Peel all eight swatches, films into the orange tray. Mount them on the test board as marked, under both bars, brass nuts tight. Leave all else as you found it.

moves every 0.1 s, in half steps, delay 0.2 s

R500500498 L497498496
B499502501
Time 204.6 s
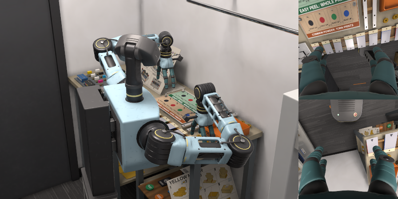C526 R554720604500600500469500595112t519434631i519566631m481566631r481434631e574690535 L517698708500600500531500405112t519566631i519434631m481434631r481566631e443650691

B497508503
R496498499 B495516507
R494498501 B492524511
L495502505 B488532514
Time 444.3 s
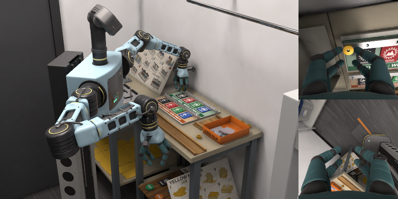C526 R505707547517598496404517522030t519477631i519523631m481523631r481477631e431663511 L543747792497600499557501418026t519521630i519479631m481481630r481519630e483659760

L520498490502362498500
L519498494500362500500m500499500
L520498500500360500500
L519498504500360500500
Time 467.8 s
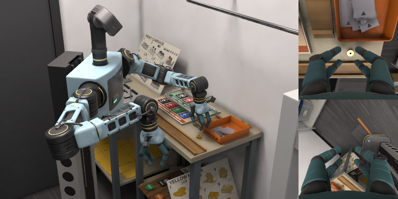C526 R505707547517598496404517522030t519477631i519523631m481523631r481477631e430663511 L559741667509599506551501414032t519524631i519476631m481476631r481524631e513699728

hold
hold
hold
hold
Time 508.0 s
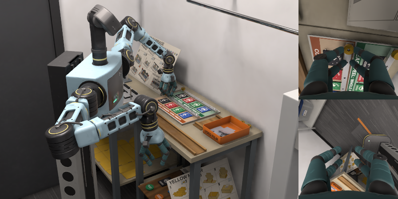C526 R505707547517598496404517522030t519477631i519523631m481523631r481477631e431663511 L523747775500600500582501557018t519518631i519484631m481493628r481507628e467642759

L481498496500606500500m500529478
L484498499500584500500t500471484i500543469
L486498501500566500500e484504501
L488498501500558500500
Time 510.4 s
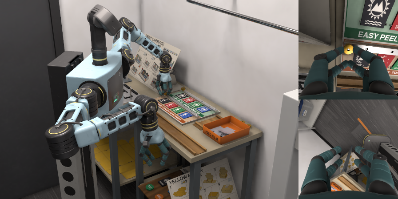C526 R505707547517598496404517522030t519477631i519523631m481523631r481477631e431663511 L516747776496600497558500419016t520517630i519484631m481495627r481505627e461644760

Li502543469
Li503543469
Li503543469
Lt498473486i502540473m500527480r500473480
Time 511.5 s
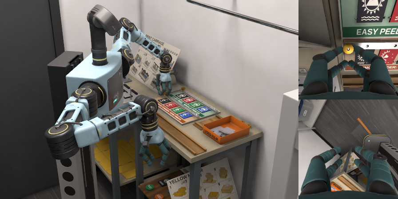C526 R505707547517598496404517522030t519477631i519523631m481523631r481477631e431663511 L516747776495600497549500413024t521520631i519481632m481492627r481508628e462644760

L508460480t499499500m500492502r500507502
L528446447500498498500r500505501
L550446410t500499500i500501500m500497501r500503501e502492498
L580458387504500491500
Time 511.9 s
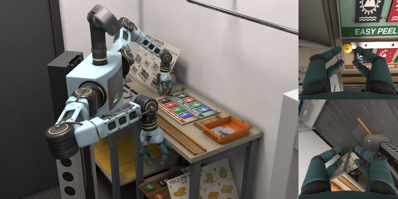C526 R505707547517598496404517522030t519477631i519523631m481523631r481477631e431663511 L517743775495600497549500413031t519524631i519476631m481479630r481520630e460642759

L606470384509500484500
L624482388511500475500
L632488390513498473500
L637490393514498470500
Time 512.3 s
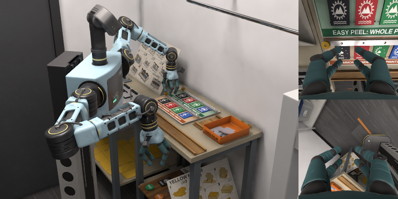C526 R505707547517598496404517522030t519477631i519523631m481523631r481477631e431663511 L531736758500600500549500413030t519523631i519477631m481477631r481523631e466644760

L637490393514498468500
L637490395516498468500
L637490395516498468500
L639488395516498468500
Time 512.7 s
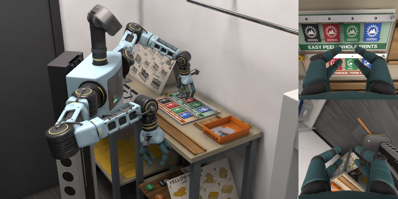C526 R505707547517598496404517522030t519477631i519523631m481523631r481477631e431663511 L554735741515598509550500413030t519523631i519477631m481477631r481523631e480657761

L639490395516498468500e610618440
L637490395516498468500
L637490393518500468500
L635490394518500470500
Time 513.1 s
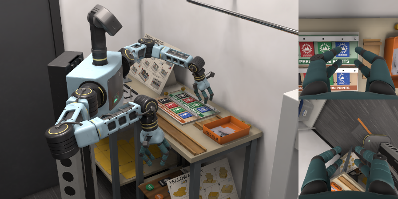C526 R505707547517598496404517522030t519477631i519523631m481523631r481477631e430663511 L578733725530594517551499414030t519523631i519477631m481477631r481523631e498677753

L632490397518500470500
L618498410517500472500
L599510426513500477500
L577528447510500481500
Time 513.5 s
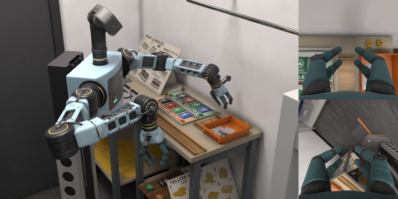C526 R505707547517598496404517522030t519477631i519523631m481523631r481477631e430663511 L598732710543587525552499414030t519523631i519477631m481477631r481523631e511686740

L557546468
L541554483
L529556494502502498500
L518542498
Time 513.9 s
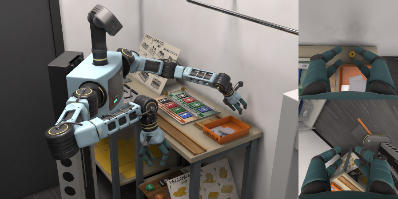C526 R505707547517598496404517522030t519477631i519523631m481523631r481477631e430663511 L614737700551580531552499415030t519523631i519477631m481477631r481523631e521690723

L506524501
hold
hold
hold
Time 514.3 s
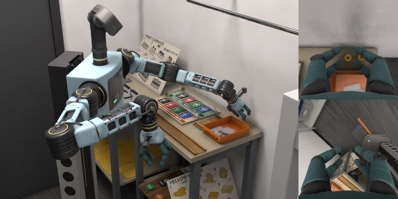C526 R505707547517598496404517522030t519477631i519523631m481523631r481477631e430663511 L617743699552580531552499414030t519523631i519477631m481477631r481523631e522692719

hold
hold
L498500502
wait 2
L498500502
L500502502
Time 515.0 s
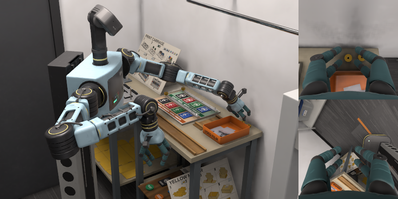C526 R505707547517598496404517522030t519477631i519523631m481523631r481477631e430663511 L617743699552580531552499414030t519523631i519477631m481477631r481523631e522692719

L501506504
L503508504
L503512505
L503512505
L503512504
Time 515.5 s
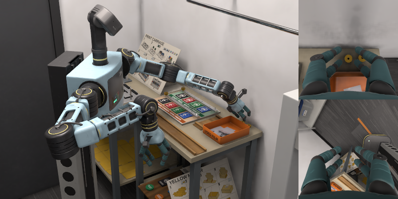C526 R505707547517598496404517522030t519477631i519523631m481523631r481477631e430663511 L618745700552580531552500414030t519523631i519477631m481477631r481523631e522692719

L503512504
L503512504
L503512504
L503512504
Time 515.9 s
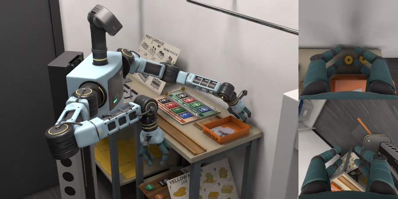C526 R505707547517598496404517522030t519477631i519523631m481523631r481477631e430663511 L619747700552580531552500414030t519523631i519477631m481477631r481523631e522693718

L503512504e506496491
L501512504e507496492
L501512504e507492494
hold
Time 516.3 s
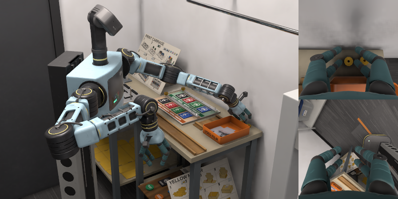C526 R505707547517598496404517522030t519477631i519523631m481523631r481477631e430663511 L620749701552580531552500414030t519523631i519477631m481477631r481523631e523692717

hold
hold
hold
Lt500495500i500506500m500505500r500495500
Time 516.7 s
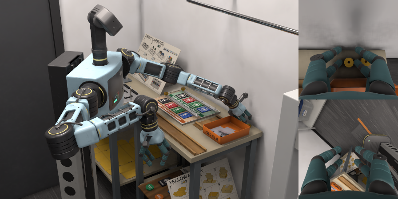C526 R505707547517598496404517522030t519477631i519523631m481523631r481477631e430663511 L620751701552580531552500414030t519523631i519477631m481477631r481523631e523692717

hold
Lt500495500i500506500m500505500r500495500
Lt500497499i500506498m500505498r500495498
Lt500490496i500515494m500515494r500484494
Lt500485494i500523489m500524489r500475489
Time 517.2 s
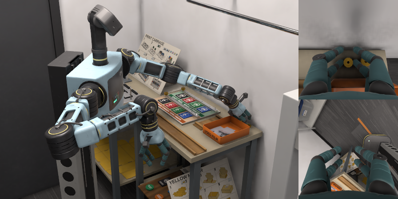C526 R505707547517598496404517522030t519477631i519523631m481523631r481477631e430663511 L620751701552580531552500414019t519518631i519483631m481481631r481519631e523692717

Lt500487494r500476489
Lt500495498i500509496m500521491r500479491
Lt500508504i500487505m500501501r500499501
hold
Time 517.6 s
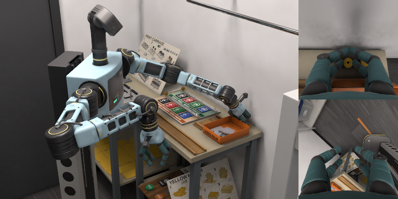C526 R505707547517598496404517522030t519477631i519523631m481523631r481477631e430663511 L620751701552580531552500414000t519508627i519497626m481483630r481517630e523692717

Lm500502501
Lr500497500
Li500498501m500504500
Lr500496499
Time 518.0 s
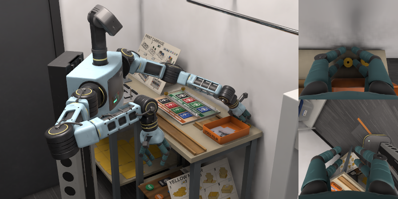C526 R505707547517598496404517522030t519477631i519523631m481523631r481477631e430663511 L620750701552580531552500414013t519515631i519486630m481482632r481518632e523692717

L498494500m500504499
L493474497m500505499r500495498
L485450495m500505498
L474430495r500495498
L464424505502496500500m500506498r500494498
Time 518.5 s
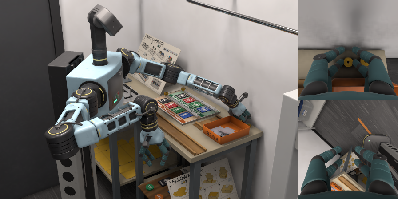C526 R505707547517598496404517522030t519477631i519523631m481523631r481477631e430663511 L620749701552580531551499414016t519516631i519484631m481482632r481518632e523691718

L448440533500488502500m500506498
L432460563500478502500
L417480589500472502500m500507498r500493498
L409492603500468502500m500507497
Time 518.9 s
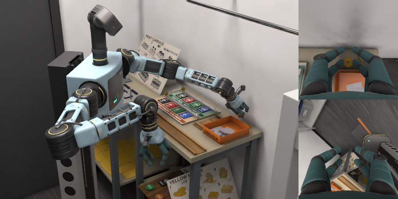C526 R505707547517598496404517522030t519477631i519523631m481523631r481477631e430663511 L613738703551580533554500416016t519516631i519484631m481482632r481518632e520688727

L406496608500468502500
L411500602500468502500m500507497r500492497
L423504590500472502500m500508497
L438512572500478502500
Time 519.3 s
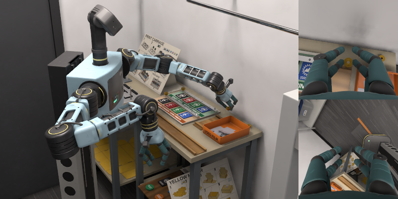C526 R505707547517598496404517522030t519477631i519523631m481523631r481477631e430663511 L599736719545580541568499426016t519516631i519484631m481483631r481518632e510685741

L456520554r500491497
L471524537
L484518522m500509497
hold
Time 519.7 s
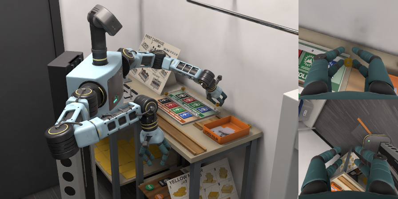C526 R505707547517598496404517522030t519477631i519523631m481523631r481477631e430663511 L589738730540580545575500434016t519516631i519484631m481483631r481518631e504682747

Lr500490497
hold
Lm500510497
hold
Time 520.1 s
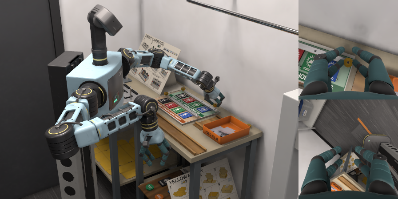C526 R505707547517598496404517522030t519477631i519523631m481523631r481477631e430663511 L588740732539580546576500435016t519516631i519484631m481483631r481518631e503682748

Lr500489496
hold
Lm500511497
hold
L498498498r500488496
hold
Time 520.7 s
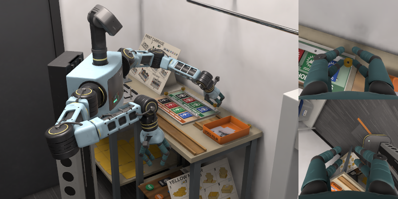C526 R505707547517598496404517522030t519477631i519523631m481523631r481477631e430663511 L588740732539580546576500435016t519516631i519484631m481483631r481517631e503682748

Lm500512496
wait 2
Lm500513496r500487496
L498502500
L498504500
L498508500m500513495
L498510498
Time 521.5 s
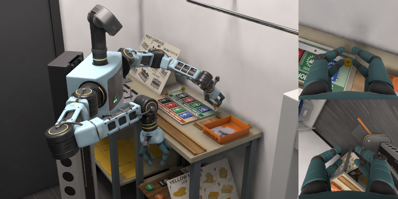C526 R505707547517598496404517522030t519477631i519523631m481523631r481477631e430663511 L588740732539580546576500435016t519516631i519484631m481483632r481517632e503682748

L498512498m500514495r500486495
L498514500
L498514500
L498512500m500514495
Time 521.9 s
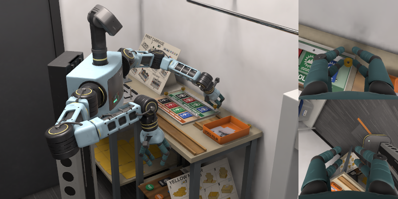C526 R505707547517598496404517522030t519477631i519523631m481523631r481477631e430663511 L588742732539580546576500435016t519516631i519484631m481483632r481517632e503683748

L498508500
Lm500514494r500485494
hold
Lm500515494
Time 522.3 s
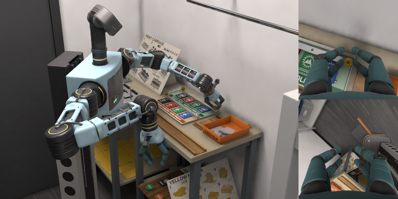C526 R505707547517598496404517522030t519477631i519523631m481523631r481477631e430663511 L588744732539580546576500435016t519516631i519484631m481483631r481517631e503684747

hold
Lr500485494
L498502498500508500500
L498502498500522500500
L498502498500534500500m500516494
L500502498500542500500
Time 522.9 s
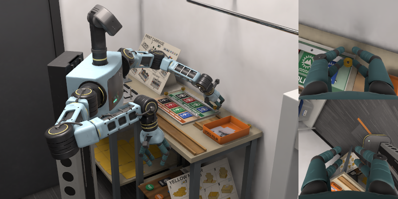C526 R505707547517598496404517522030t519477631i519523631m481523631r481477631e430663511 L588744732541580544573500432016t519516631i519484631m481483631r481517631e502683748

L500502498500544500500
L500502498500544500500m500517494
L500502498500544500500r500484494
L499502496500546500500
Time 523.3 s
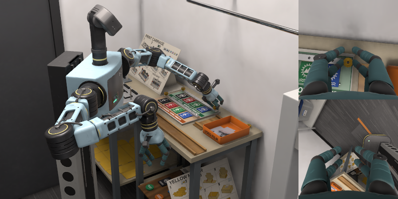C526 R505707547517598496404517522030t519477631i519523631m481523631r481477631e430663511 L588744731550580534555500417016t519516631i519484631m481483631r481517631e498680752

L497502496500546500500
L498502498500546500500
L498502498498536500500m500518493
hold
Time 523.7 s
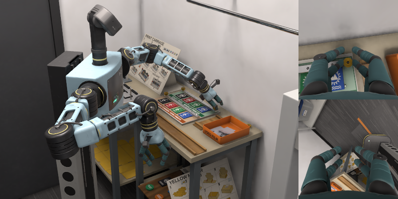C526 R505707547517598496404517522030t519477631i519523631m481523631r481477631e430663511 L589744731557580520532501405016t519516631i519484631m481483631r481517631e494676755

hold
Lm500519493
hold
hold
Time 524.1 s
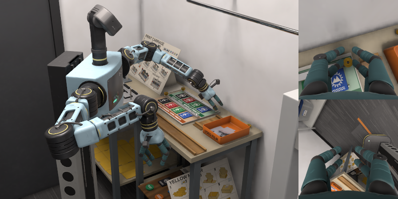C526 R505707547517598496404517522030t519477631i519523631m481523631r481477631e430663511 L589744731558580514524500403016t519516631i519484631m481483631r481517631e493674756

L498498500
Lm500519493
Lr500483493
Lm500519493
Lt500505500i500495500m500515494r500487494
L498502498t500506500i500494500m500513494r500489494
L498504498i500495500m500512494r500490494
Lm500511494r500490495
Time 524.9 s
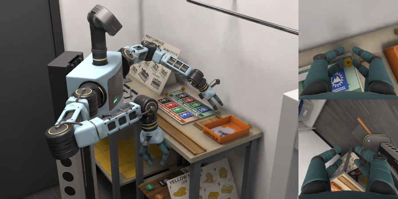C526 R505707547517598496404517522030t519477631i519523631m481523631r481477631e430663511 L589744731558580514523500403020t519518631i519482631m481483631r481517631e492674756

L498502498500498500500m500510495r500491496
L498496498r500492496
L495490497500496500500m500509497r500492497
L493480497499486504500m500508497r500493497
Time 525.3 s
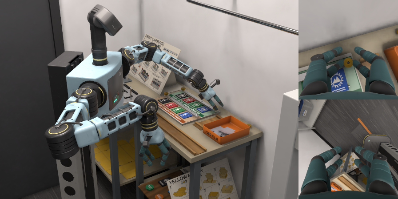C526 R505707547517598496404517522030t519477631i519523631m481523631r481477631e430663511 L589744731558580515524500403027t519522631i519478631m481483630r481518630e493674756

L491474498497468513500m500507498r500494498
L489474494488436523500m500507498
L486484493482404530500m500506498r500496499
L487496488474382532500m500496501r500505502
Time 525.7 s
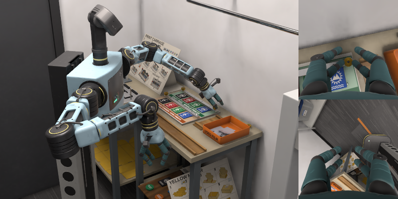C526 R505706547517598496404517522030t519477631i519523631m481523631r481477631e430663511 L588741731551583521539500408028t519522631i519478631m481487629r481514628e495675755

L491502486468372531500m500491503r500508503
L494504483463370526500m500491503
L498504482459368521500
L503504483455368511500r500502501
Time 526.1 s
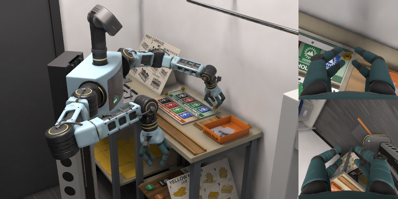C526 R505707547517598496404517522030t519477631i519523631m481523631r481477631e430663511 L586742729517594528589498454028t519522631i519478631m481482630r481519630e507683745

L509504486456370503500
L512504491462370496500m500499500r500501500
L516502497470370492500
L515502505482370492500
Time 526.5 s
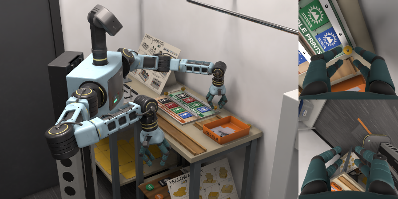C526 R505707547517598496404517522030t519477631i519523631m481523631r481477631e430663511 L587743727499599511598499518028t519522631i519478631m481479631r481521631e512686739

L515500511492370493500
L512500516499370496500
L508498517500370498500
L502498520500370498500
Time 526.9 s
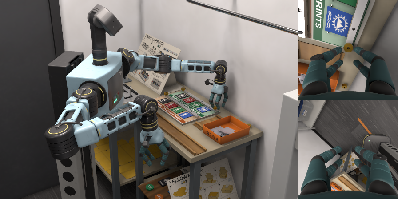C526 R505707547517598496404517522030t519477631i519523631m481523631r481477631e430663511 L590743727500600500560500580028t519522631i519478631m481479631r481521631e513687736

L498498521500368500500
L494502522500368500500
L492506520500368500500
L490512519500370500500
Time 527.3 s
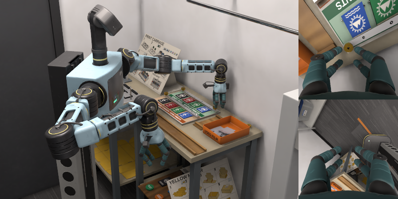C526 R505707547517598496404517522030t519477631i519523631m481523631r481477631e430663511 L590743730500600500489500599028t519522631i519478631m481479631r481521631e514688736

L487514517500374500500
L488512513500408500500
L491506506502448500500
hold
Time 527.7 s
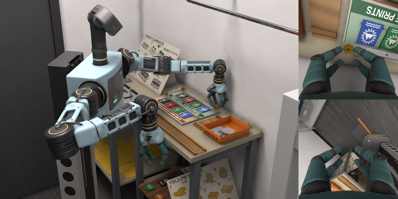C526 R505707547517598496404517522030t519477631i519523631m481523631r481477631e430663511 L589745733500600500425500567028t519522631i519478631m481479631r481521631e513689736

L498498500500494500500
L498498500
hold
hold
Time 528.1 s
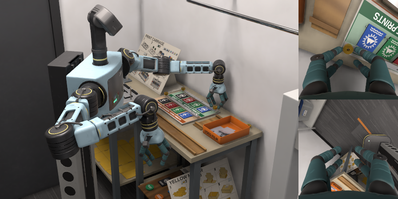C526 R505707547517598496404517522030t519477631i519523631m481523631r481477631e430663511 L589746734500600500416500554028t519522631i519478631m481479631r481521631e512690737

L496504501t500495500i500505500m500505500r500495500
L496508501500502498500
Lt500495500i500505500m500505500
L498504498500510500500i500501500m500502500
L503502493502550500500t500494498i500510497m500508497r500492497
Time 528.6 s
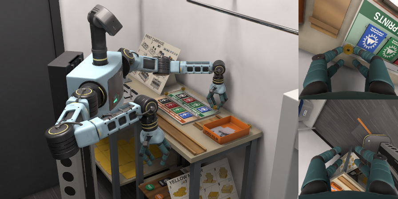C526 R505707547517598496404517522030t519477631i519523631m481523631r481477631e430663511 L588747734500600500416500555021t519518631i519481631m481483631r481517631e511690737

L508502488502596500500t500489495i500519492m500517493r500484493
L510500481500630500500t500485493i500526488m500522489r500479490
L508498478500644500500m500516492
L503498477500648500500t500485494i500526488m500512494
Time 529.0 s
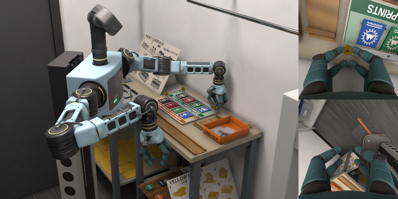C526 R505707547517598496404517522030t519477631i519523631m481523631r481477631e430663511 L590747733500600500446500584017t519516630i519482631m481495627r481506627e513689736

L499498476502650500500i500525489
L493498475500650500500
L489498476500650500500
L484498481500650500500
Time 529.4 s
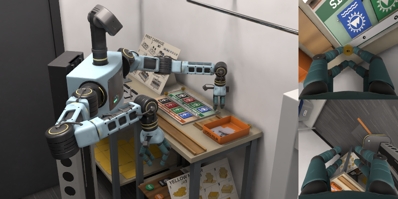C526 R505707547517598496404517522030t519477631i519523631m481523631r481477631e430663511 L590747729500600500528500596017t519516630i519483631m481495627r481506627e514688735

L480498484500650500500
L477498487500650500500
L474498491500650500500
L473498498500650500500
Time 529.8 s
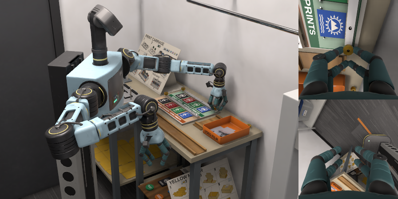C526 R505707547517598496404517522030t519477631i519523631m481523631r481477631e430663511 L588747726500600500586500551017t519516630i519483631m481495627r481506627e513687737

L472498502500650502500
L475498507500650502500
L476498511500650500500
L479498517500650500500
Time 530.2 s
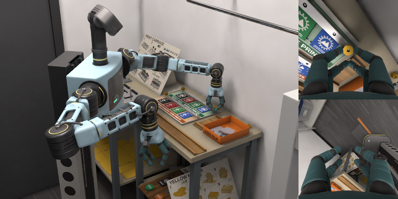C526 R505707547517598496404517522030t519477631i519523631m481523631r481477631e430663511 L585747726500600500595500468017t519516630i519483631m481495627r481506627e510686741

L484498520500650500500
L488498523500650500500
L493498524500650500500
L499498523500648500500
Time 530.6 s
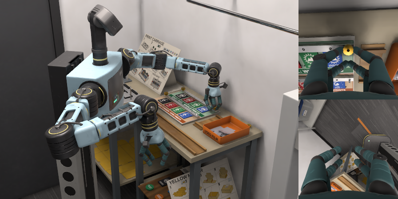C526 R505707547517598496404517522030t519477631i519523631m481523631r481477631e430663511 L582747729500600500528500404017t519516630i519483631m481495627r481506627e507683745

L503498522502650500500
L508498521502650500500
L512498518500650500500
L515498515500650500500
